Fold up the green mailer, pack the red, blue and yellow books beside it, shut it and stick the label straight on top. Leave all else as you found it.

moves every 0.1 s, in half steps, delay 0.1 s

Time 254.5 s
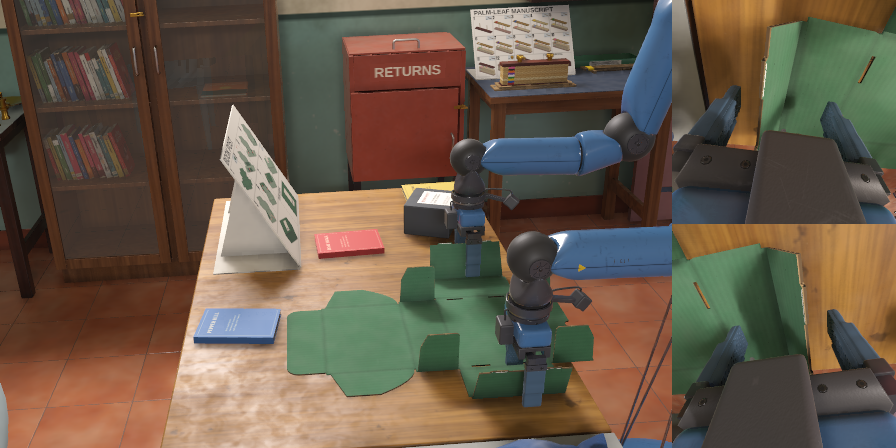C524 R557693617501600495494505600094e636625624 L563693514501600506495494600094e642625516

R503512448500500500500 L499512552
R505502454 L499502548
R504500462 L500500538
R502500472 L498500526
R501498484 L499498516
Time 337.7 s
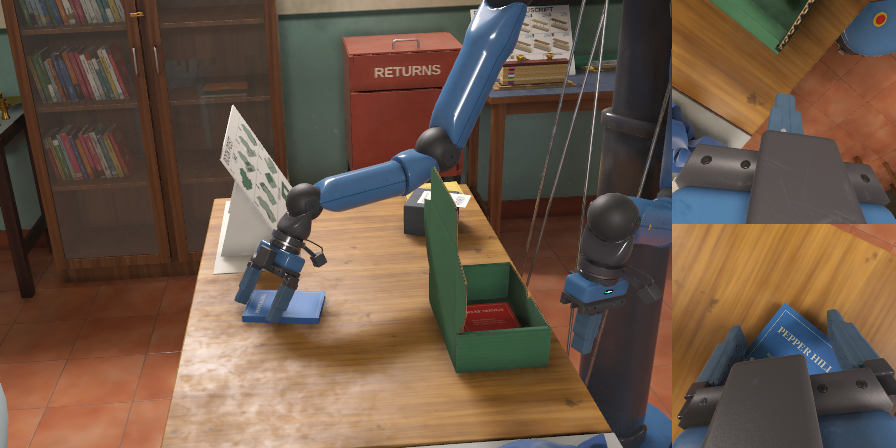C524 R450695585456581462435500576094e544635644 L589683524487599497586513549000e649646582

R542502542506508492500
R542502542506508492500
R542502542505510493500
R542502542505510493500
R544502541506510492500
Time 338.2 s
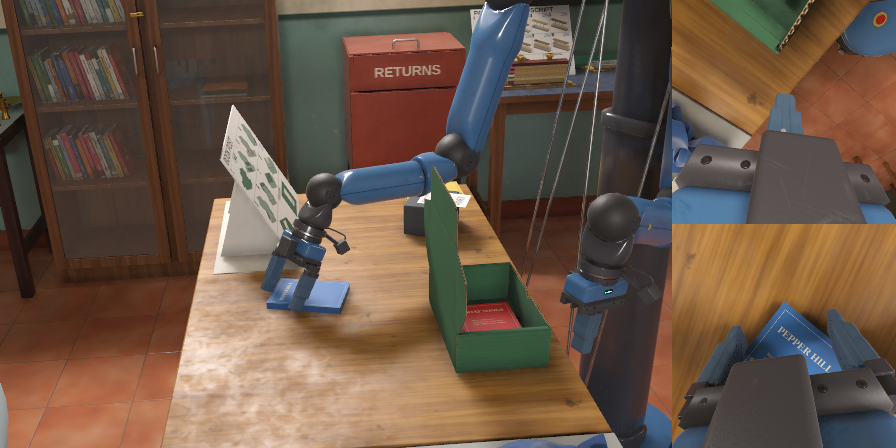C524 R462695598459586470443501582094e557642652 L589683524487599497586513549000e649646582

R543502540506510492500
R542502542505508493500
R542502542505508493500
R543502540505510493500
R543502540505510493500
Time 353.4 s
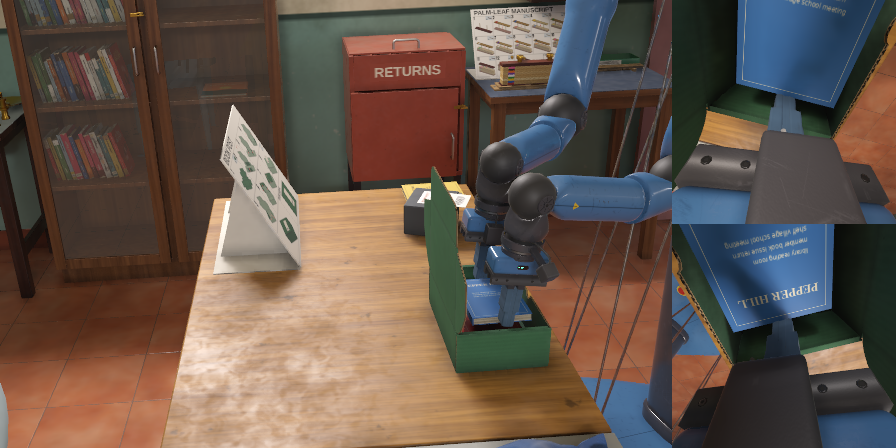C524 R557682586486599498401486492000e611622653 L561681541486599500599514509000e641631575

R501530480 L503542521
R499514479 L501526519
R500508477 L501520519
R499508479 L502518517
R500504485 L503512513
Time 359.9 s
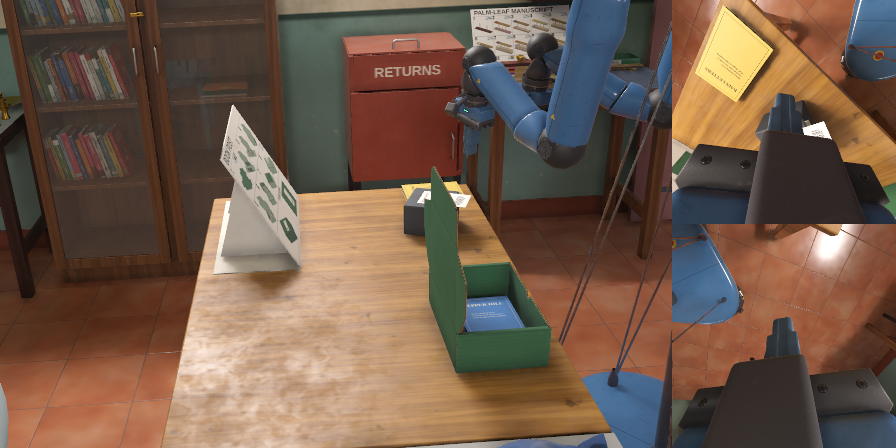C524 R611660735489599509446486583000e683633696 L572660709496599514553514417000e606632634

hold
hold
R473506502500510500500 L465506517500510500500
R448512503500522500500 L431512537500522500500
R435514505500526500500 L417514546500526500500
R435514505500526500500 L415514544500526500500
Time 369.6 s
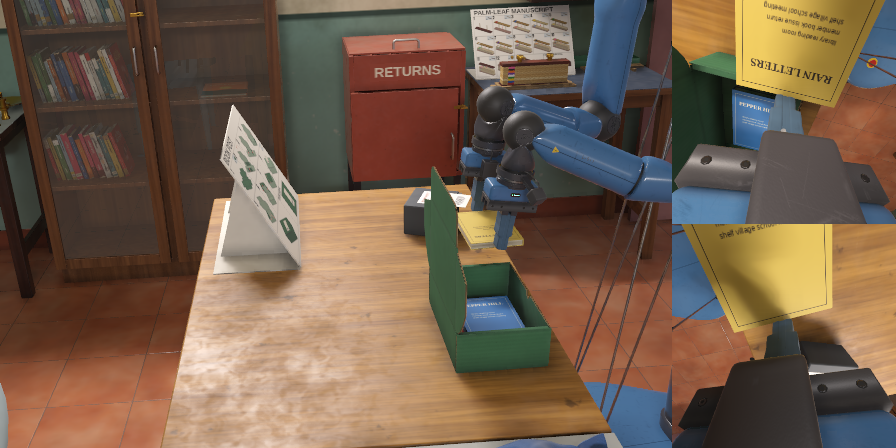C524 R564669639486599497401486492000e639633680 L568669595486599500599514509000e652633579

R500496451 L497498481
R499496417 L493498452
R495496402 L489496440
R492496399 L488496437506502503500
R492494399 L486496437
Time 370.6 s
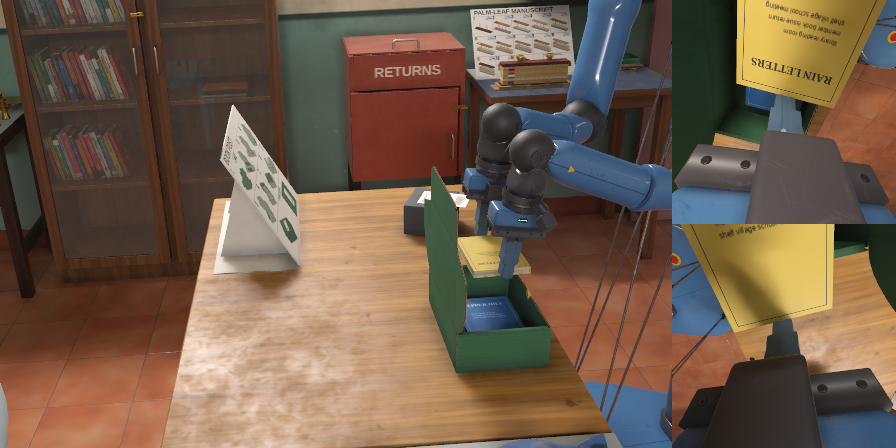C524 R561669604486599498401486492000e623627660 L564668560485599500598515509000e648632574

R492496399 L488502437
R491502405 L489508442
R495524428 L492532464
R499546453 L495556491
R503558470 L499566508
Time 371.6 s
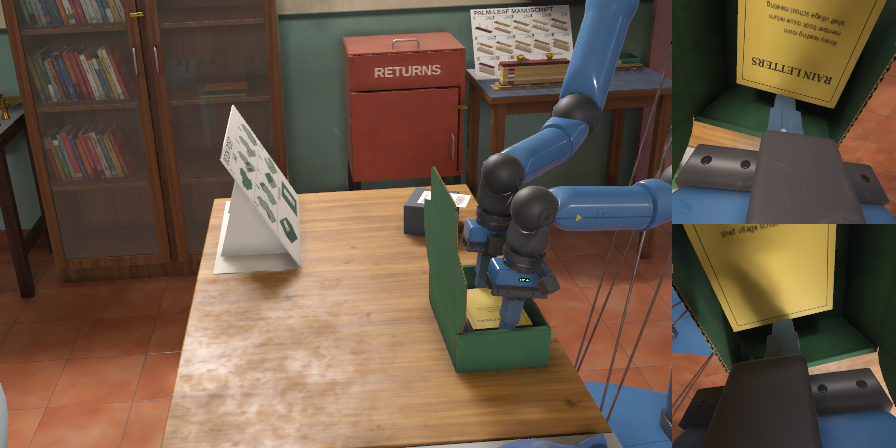C524 R558687586486599498401486492000e617622649 L561685541485599500599515509000e645632570

R500502488 L502512511
R499500494 L501506504
R498500502 L499502496
R499500508 L500500490
R501500508
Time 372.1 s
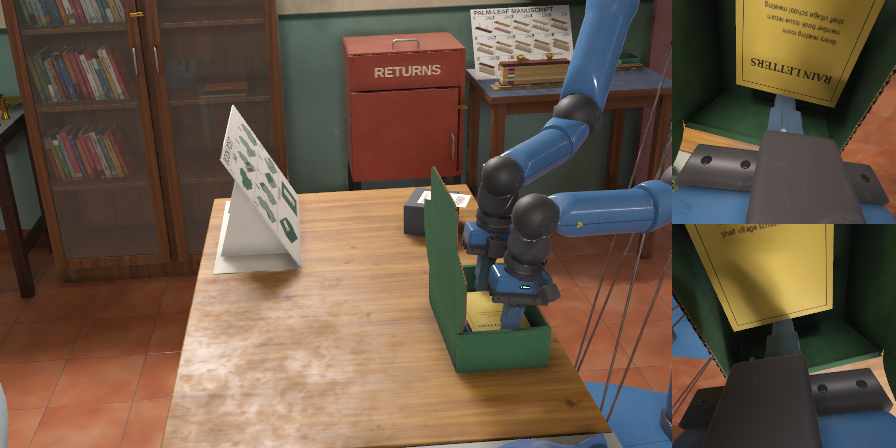C524 R558688586486599495401486492000e618623650 L562688541485599502599515508000e644631570

hold
hold
hold
hold
hold
R496470499500500500540 L498472500500500498540
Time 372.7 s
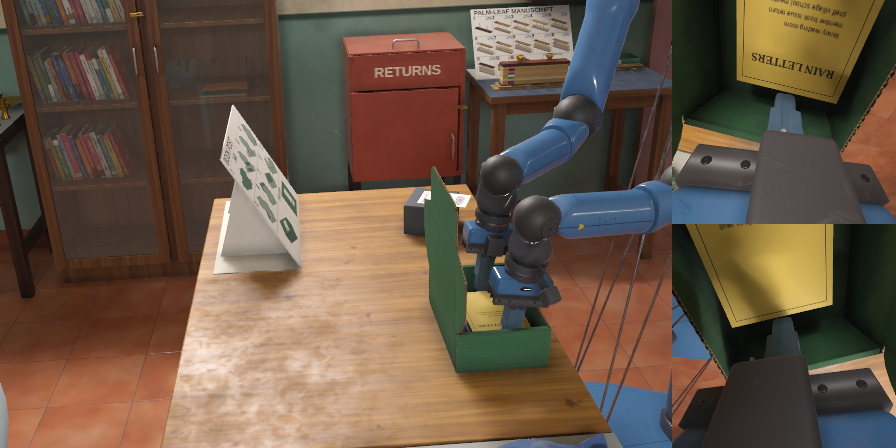C524 R558688587486599494401486492000e618623651 L562688540485599503599515508000e644631570

R494442499500500500540 L498444500500500498540
R496430499500500500540 L498432500500500498540
R497430504500500500540 L501434504504498499536
R489424520500500510540 L501440516514492502500
R480420539501500520540 L504452527526488504500
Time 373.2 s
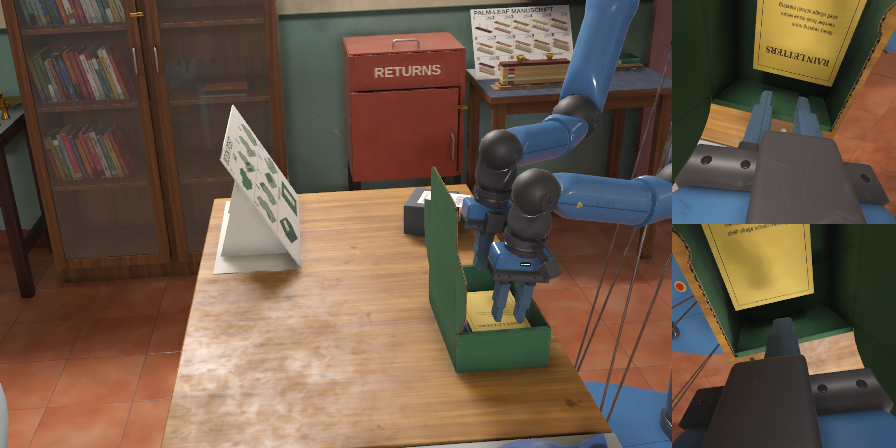C524 R557672587485599494402484492000e618623652 L561673541486599505599514510041e642631568

R476420549500502522540 L505456533532486503500
R474418549500502524540 L504456535534484503500
R474418549500500524540 L505456533534484503500
R474418549500500524536 L505456533534484503500
R474418549502502525500 L503454533534484505500
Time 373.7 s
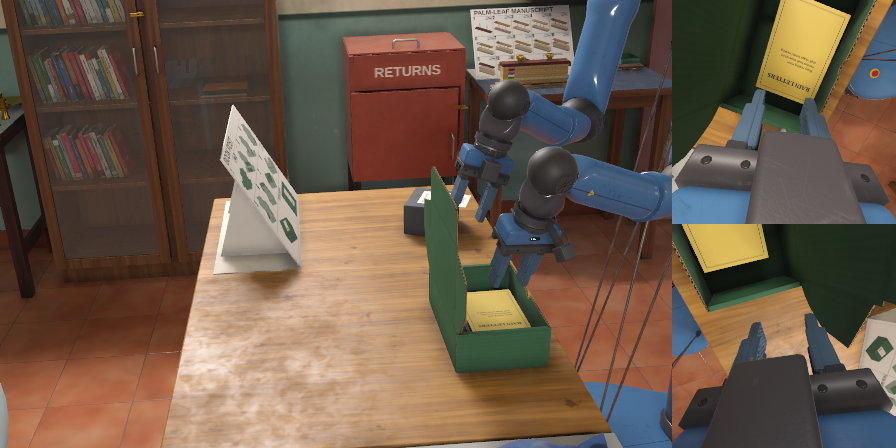C524 R550649600464593493407463492061e622627658 L563660550479593531595512528042e642631567

R474418549502502525500 L505454533533484507500
R476418549500500524500 L505454533531484507500
R476418549500500524500 L505454533532486505500
R476416547500502524500 L503454533534486503500
R477422543500502524500 L503456529532486501500
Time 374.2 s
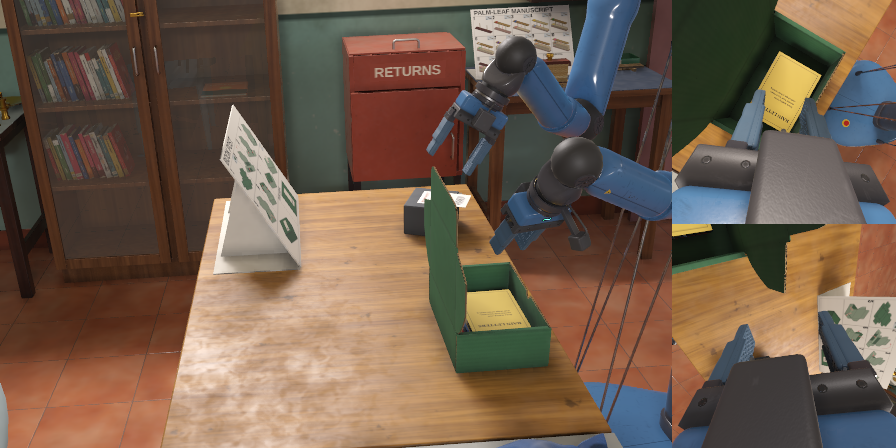C524 R544629612445583493417445493075e622627661 L564649558469580552590507544042e645631567

R486452526 L501472516520490501500
R494484509501500504500
hold
hold
hold
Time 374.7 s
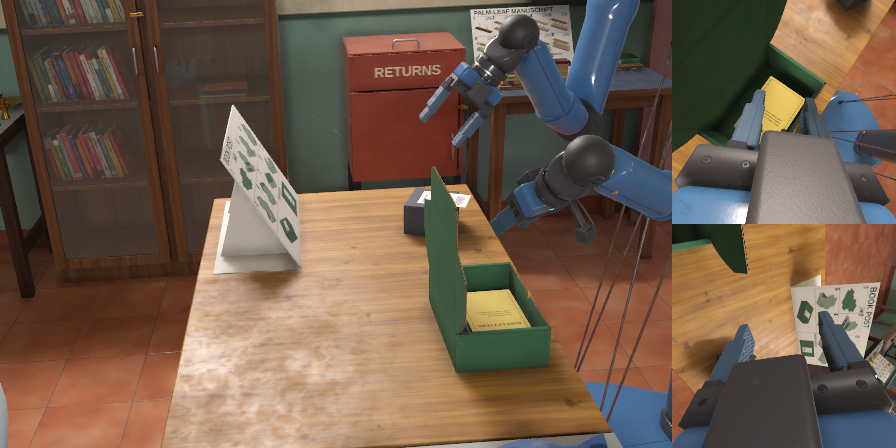C524 R541618618436577494424436493075e621627661 L564643562464571561586501551042e647632567

hold
hold
R502498498
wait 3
B499502500
B498508500
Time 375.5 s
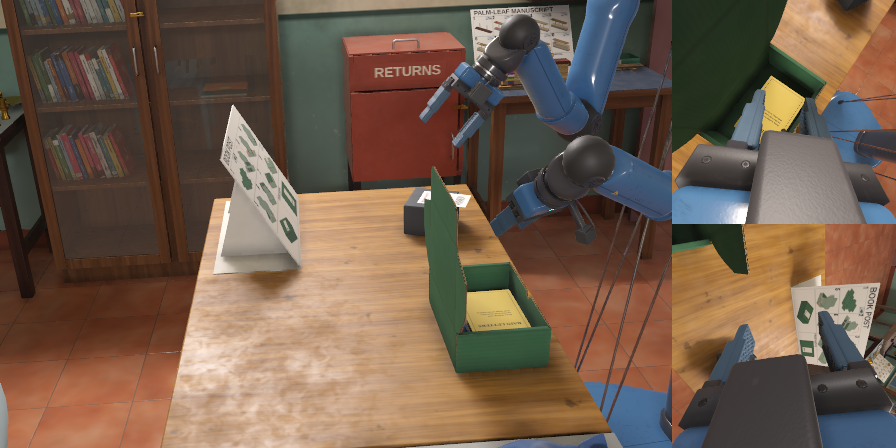C524 R541618618436577494424436493075e621627661 L564643562464571561586501551042e647632567

B495516500
B492525500
B490532499
B489537499
L503500496 B487541499
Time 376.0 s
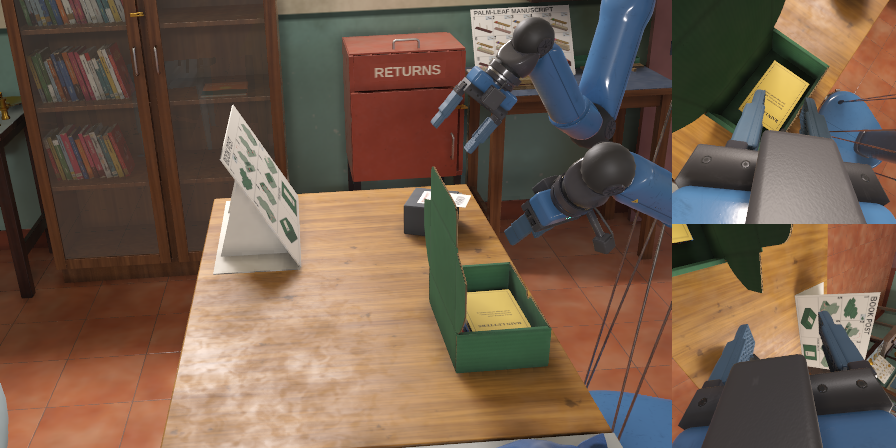C524 R547618607436577494423436493075e626627651 L569643551464571561586501550042e652632557

B486543499
B487543499
B487542499
B488539499
B489534499
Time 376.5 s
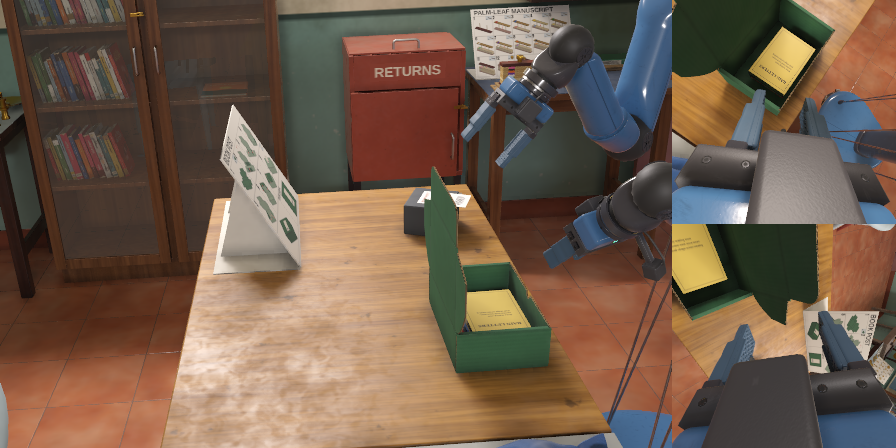C524 R559618583436577494423436493075e639627626 L581643527464571561587501550042e664632532

B491528500
B494521500
B497512499
hold
R497502508
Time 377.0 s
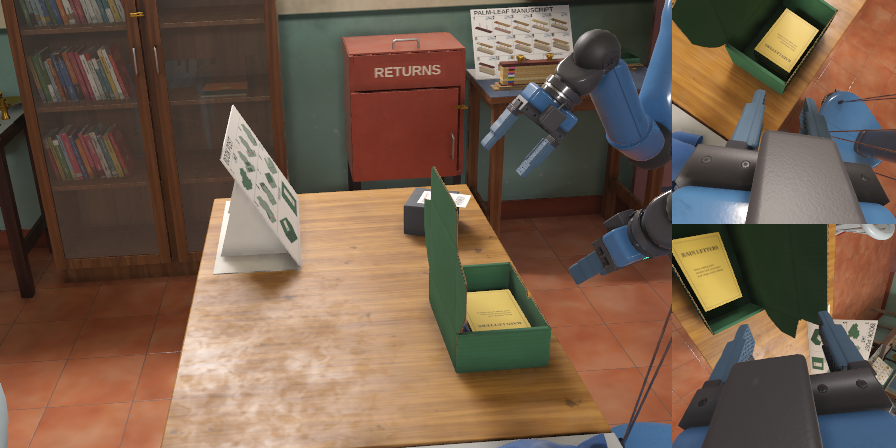C524 R563617574436577495424436494075e643627617 L586643517464571561587501550042e668632523

hold
hold
R503498496
hold
hold
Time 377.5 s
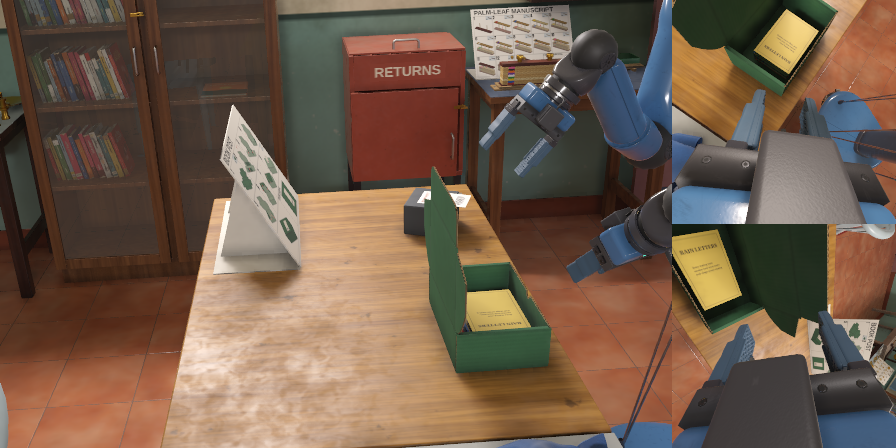C524 R563618574436577495423436494075e643627617 L585643518464571561587501550042e668632523

hold
hold
R460508498
R422518494
R412526493500502500500
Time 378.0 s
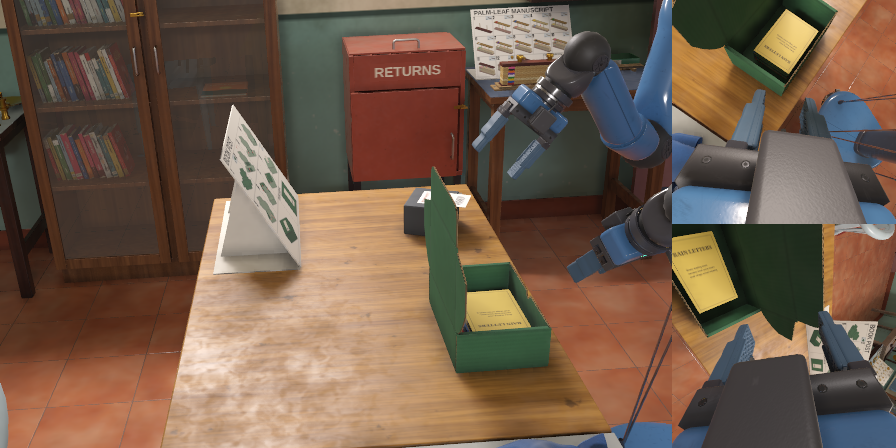C524 R557619574436577495423436494075e642627617 L585643518464571561587501550042e668632523

R418530494
R434538496
R450544498
R458548500
R462546498
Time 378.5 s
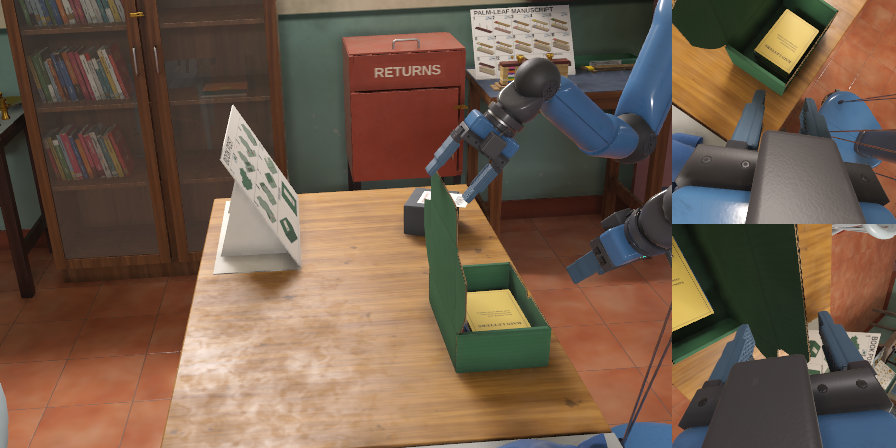C524 R537631573436577495423436494075e633623615 L585643518464571561587501550042e668632523

R476530498
hold
hold
hold
hold
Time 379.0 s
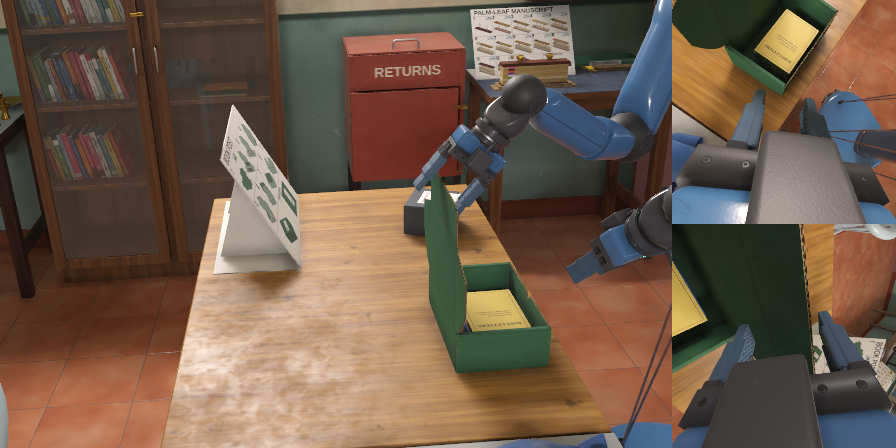C524 R534635572436577495423436494075e632623616 L585643518464571561587501550042e668632523

hold
R506508501499500504460
R512516500498500510460
R516518500499500522460
R518516503499500532500
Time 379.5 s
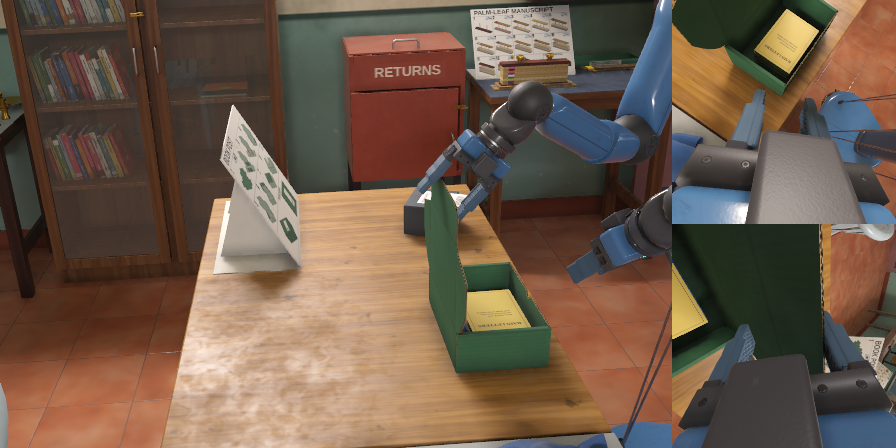C524 R536637572430571494429429495075e638626618 L585643518464571561587501550042e668632523

R514514502499500534500
R506510501497500536460
R500512502497500536490
R496512501499500536490
R496510501499502536490
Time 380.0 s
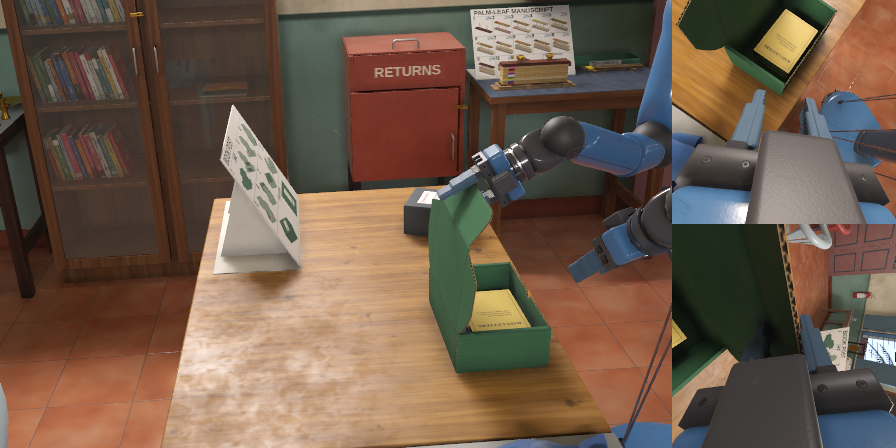C524 R538638573410543493457410497029e651631626 L586643518464571561587501550042e668632523

R498510500498500538484
R500506500497500532500
hold
hold
R498502500500500512500
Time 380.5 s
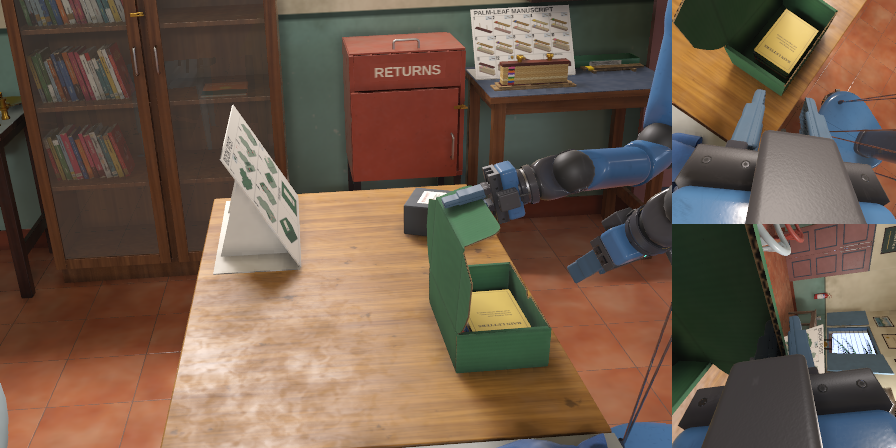C524 R538639573403524493476403499014e655632629 L585643518464571561587501550042e668632523

R498504498498500524500
R498506498497500532500
R498508500499500534500
R498508500499500536500
R498508500498500538500
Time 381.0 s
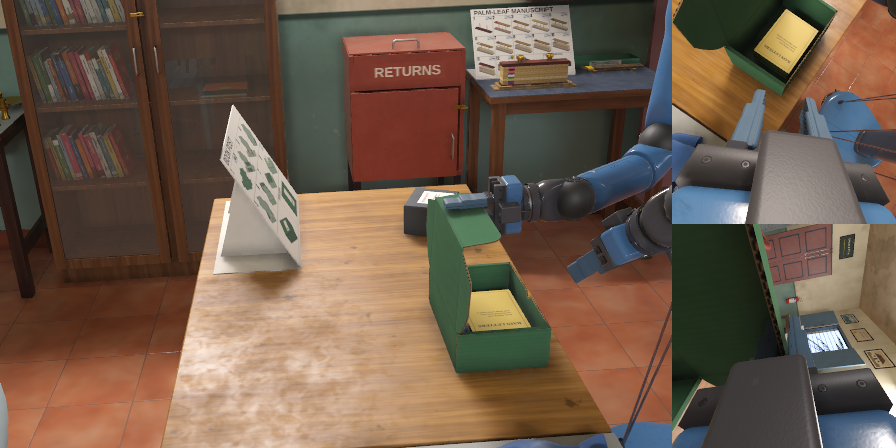C524 R538639573400500493500400500013e656632629 L585643518464571561587501550042e668632523

R498506500498500538500
R498506500497500536500
R496506499497500536500
R496506499499500536500
R496506499499500536500
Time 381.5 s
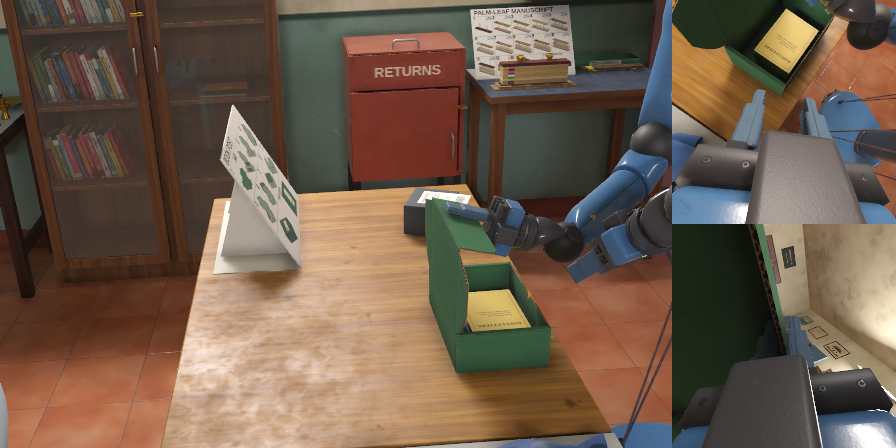C524 R538641572408462493538408503013e648630623 L585643518464571561587501550042e668632523

R498504500497500534500
R498502500499500522500
hold
hold
R500502502500500500500
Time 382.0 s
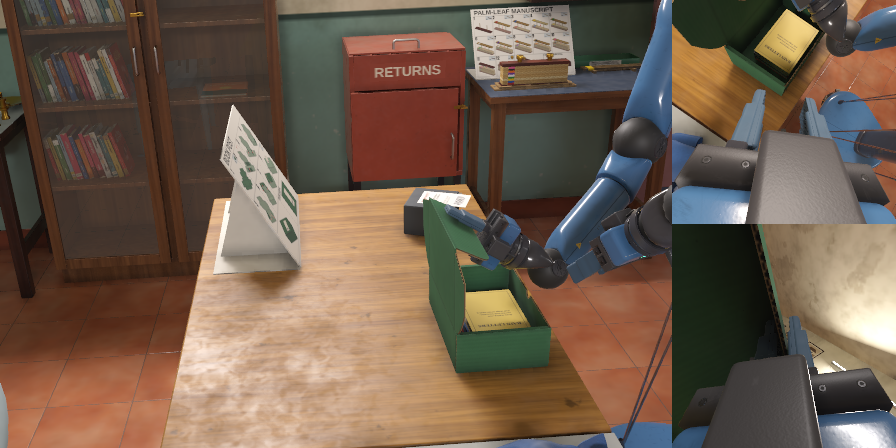C524 R538641572415447494553415504013e639626616 L585643518464571561587501550042e668632523

hold
hold
R500502500500500500538
hold
hold
hold
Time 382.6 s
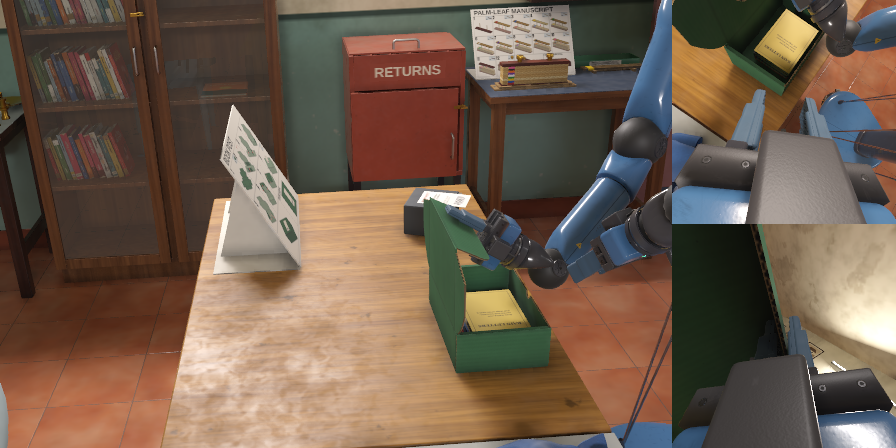C524 R538641572415447494553415504026e639626616 L585643518464571561587501550042e668632523

R498500502
hold
R500502502500500498500
R504500503500502486500
R512498504502502472500
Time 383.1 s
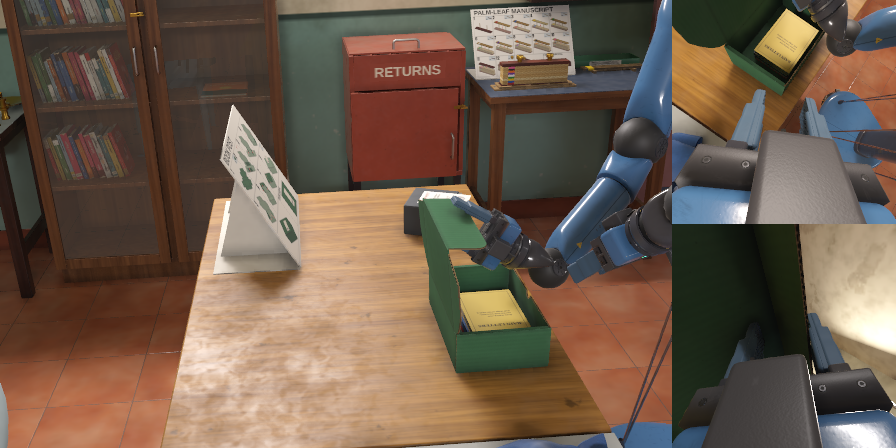C524 R538641572413451494549413504051e642627618 L585643518464571561587501550042e668632523

R518496503503500466500
R524494504501500464500
R526490502502500460500
R534484501502500458500
R546474501502498462500
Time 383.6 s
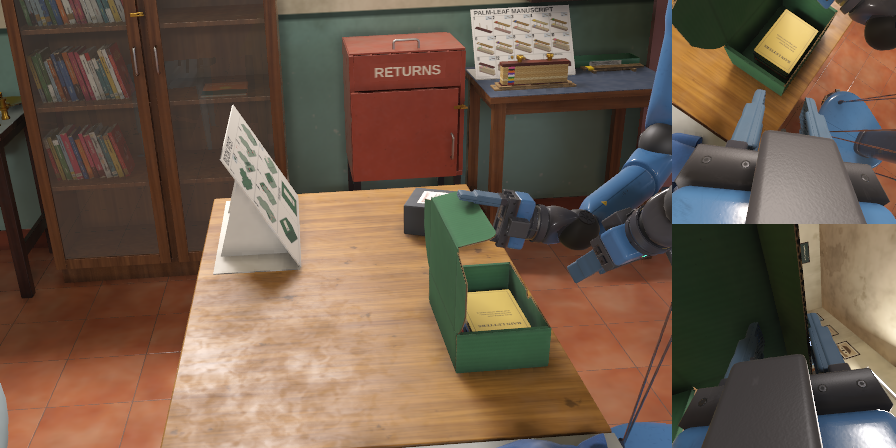C524 R544639573402482494518402501051e657632629 L585643518464571561587501550042e668632523

R554468504503498464500
R555468512500500462500
R552472518494498457500
R536486532487494452500
R515502549476492448500
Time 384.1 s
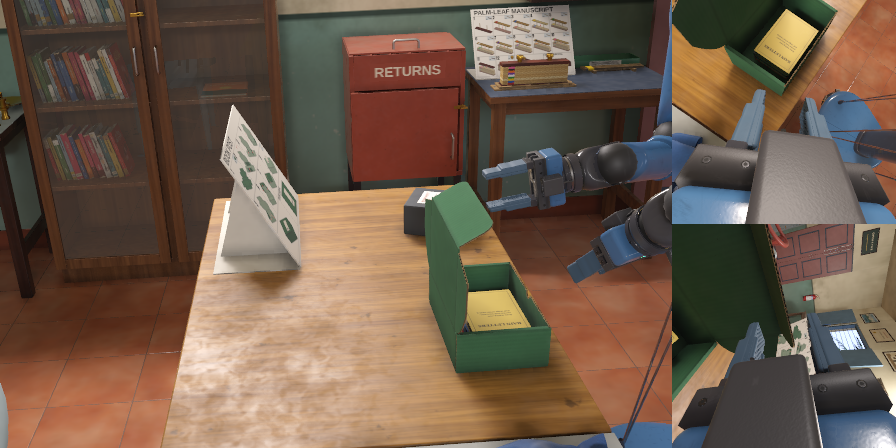C524 R558632576402520491480402503051e668634639 L585643518464571561587501550042e668632523

R501510559467494449500
R499514559465494448500
R501512557465492450500
R504508555465492450500
R504508555465492450500 L478498497500506500500
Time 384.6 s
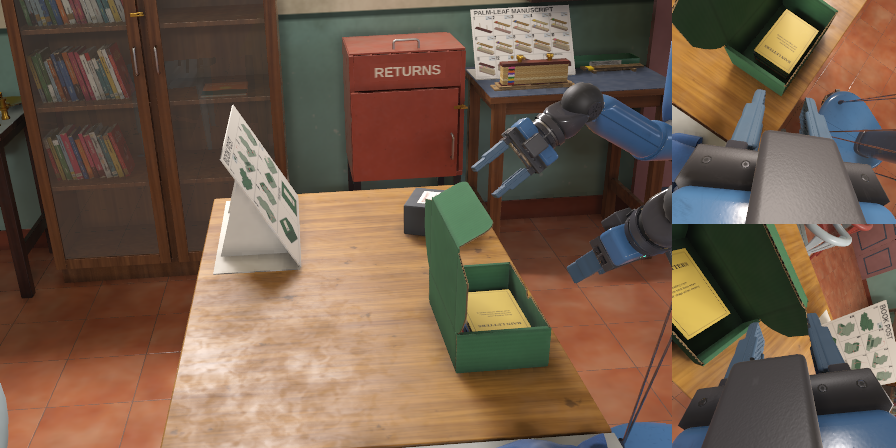C524 R559634594426560469433432529051e669634640 L585643518464571561587501550042e668632523

R504506555465492448500 L445496492500516502500
R502506555465490448500 L423496488500522502500
R498506556465490448500 L417496487500524502500
R486508554467486450500 L417496487500524500500
R468508550471478453500 L419494488498522498500
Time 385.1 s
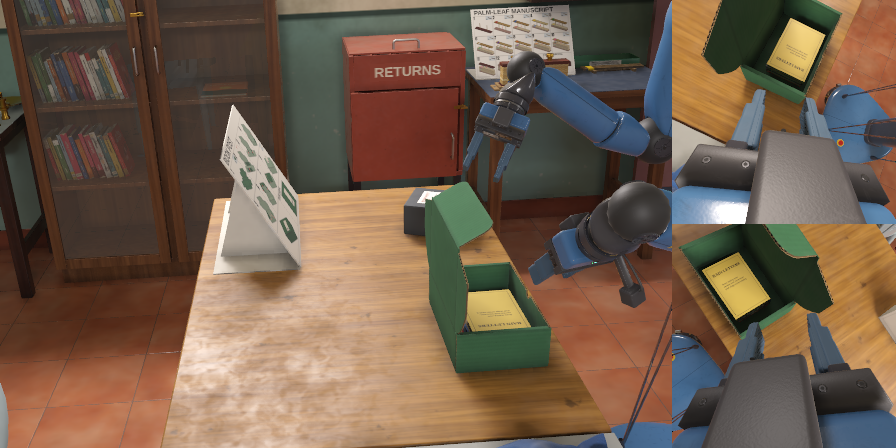C524 R559636609463572441408482535051e650632640 L566642515477570567595501532042e647623513

R442510534481468465500 L421492488498522498500
R419514516493460483500 L419494486500522500500
R411516503499460494500 L423496486500520500500
R418514496500464498500 L433496486498518500500
R428510495502468500500 L443496487498516500500
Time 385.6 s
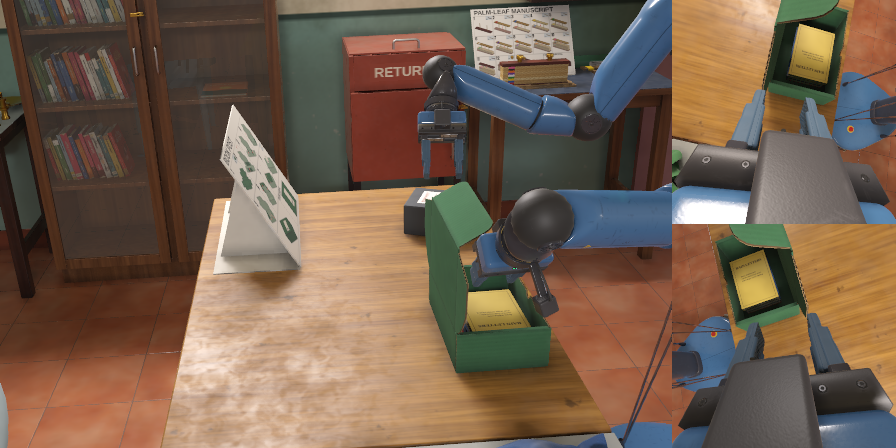C524 R538640614500570429400501501051e616617646 L545641512492570571599500511042e622603504

R458506498502480502500 L467496493
R488502500 L490496498500502500500
hold
hold
R500500498
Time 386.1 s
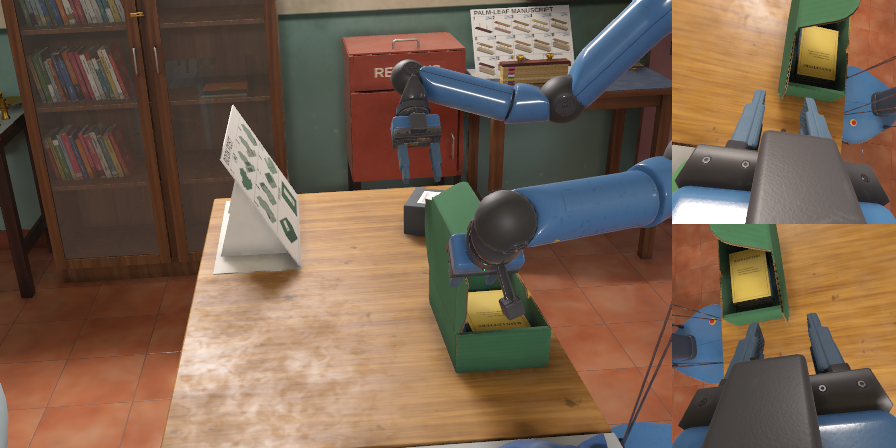C524 R533640614505570429400500492051e608611646 L541640511495570571600500507042e616595502

hold
hold
R496500499 L500502498
hold
hold
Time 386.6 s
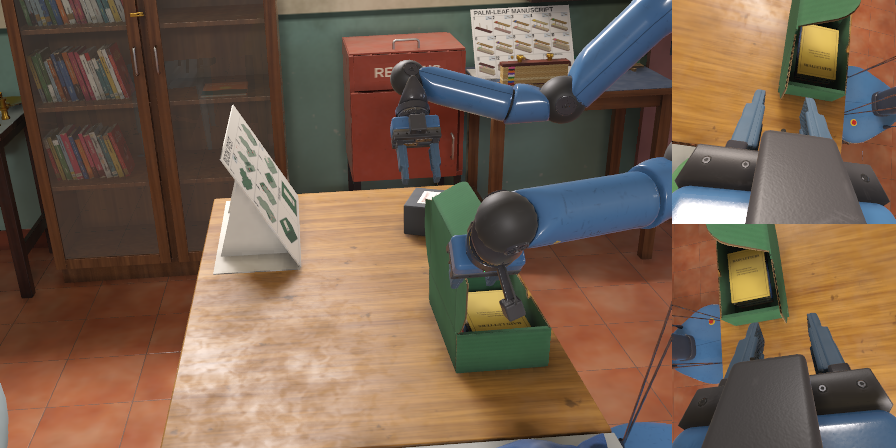C524 R532640613505570429400500493051e608611646 L540641511495570571600499507042e616595502

hold
hold
R502516484 L500514516
R503530470 L497528530
R505534466 L499534536
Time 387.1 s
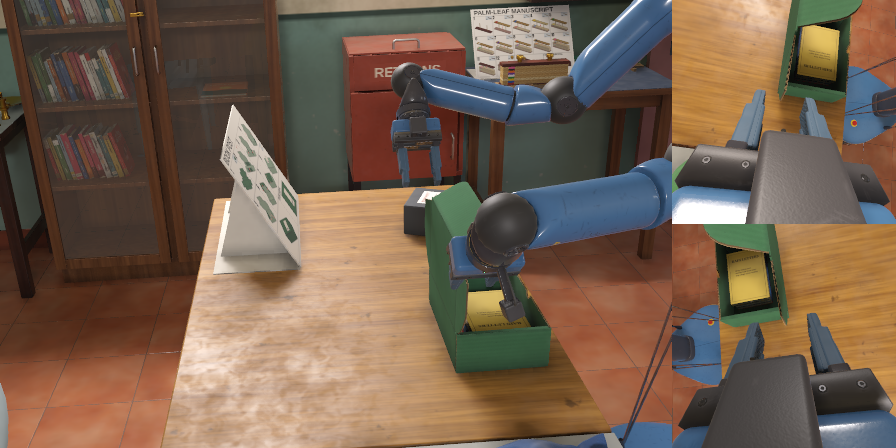C524 R533644610505570429400500493051e609612645 L540644514495570571600499507042e616596504

R505532468 L499532534498500502500
R505532466 L499532534
R505532466502500498500 L499532536
R505532468 L499532534
R505530470 L499530530
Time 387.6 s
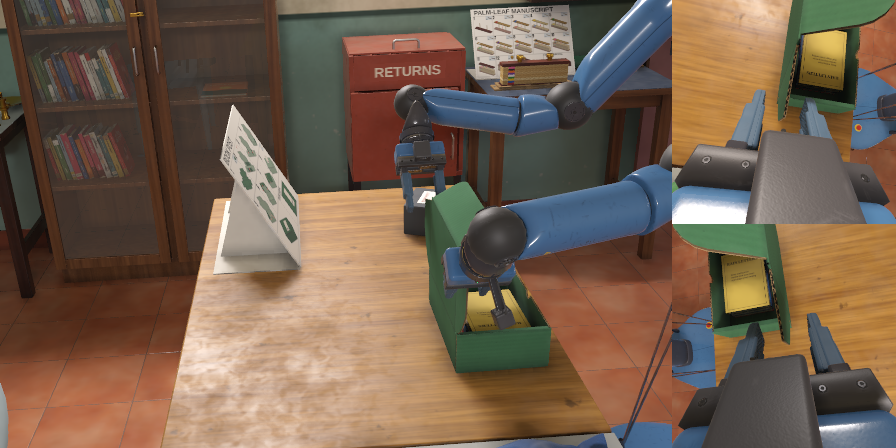C524 R534652602506571430400501492051e610613641 L540652523495571570600500507042e617599508

R503520482 L499520520
R501506494
hold
hold
hold
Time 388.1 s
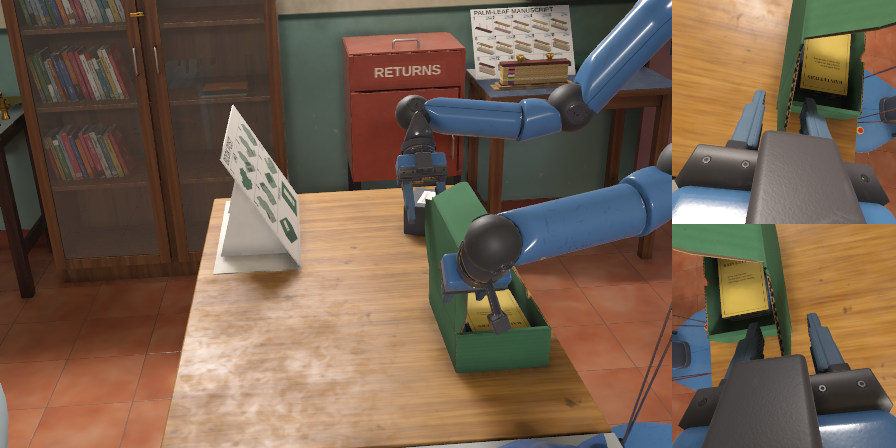C524 R534655598506571430400501493051e611614640 L540655526495571570600500507042e617600510

hold
R502498500 L502498500
R504498503
hold
L500498500
hold
